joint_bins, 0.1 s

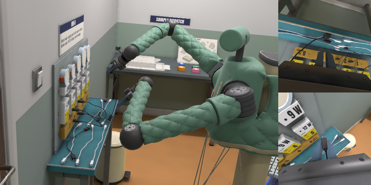R joints 126 48 -121 121 63 -83 -77, 774 -276 1017, 61 -35 -71, -50 -87 1, 17. L joints 71 19 -78 120 30 -105 86, 689 -108 860, 70 0 -71, 0 100 0, 8. Torso joints 523. Base. Camera 524 1734 1591, 3 -94 -33, -100 -6 8

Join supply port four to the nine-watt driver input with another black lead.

128 124 131 128 129 136 119 0 128 128 128 128 128 128 128 21 129 128 128 128
